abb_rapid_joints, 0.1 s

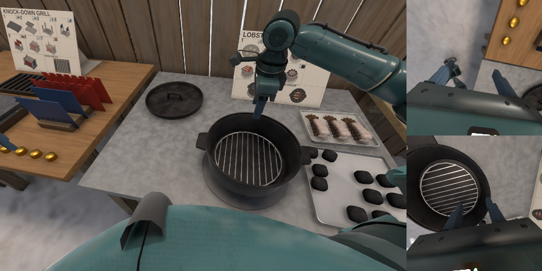R joints 76 56 -66 108 82 -103 -16, 450 -272 200, 6 -3 -100, 91 -41 7, 52. L joints 84 76 -76 107 -89 98 -85, 412 387 207, 1 0 -100, 90 -44 1, 88. Torso joints 321. Base. Camera 105 -19 526, 64 -16 -75, -25 -97 0
T_ROB_R: MoveAbsJ [76.0,56.1,-66.4,108.2,82.4,-102.7,-16.4], vmax, fine, tool0;
T_ROB_R: g_MoveTo 52.0;
T_ROB_L: MoveAbsJ [83.9,75.8,-75.8,107.1,-89.2,97.6,-84.7], vmax, fine, tool0;
T_ROB_L: g_MoveTo 87.9;
Set_torso [321.0];
Set_base [0.0,0.0,0.0];

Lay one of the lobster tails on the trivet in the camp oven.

T_ROB_R: MoveAbsJ [77.3,54.2,-66.8,101.1,81.2,-102.4,-39.1], vmax, fine, tool0;
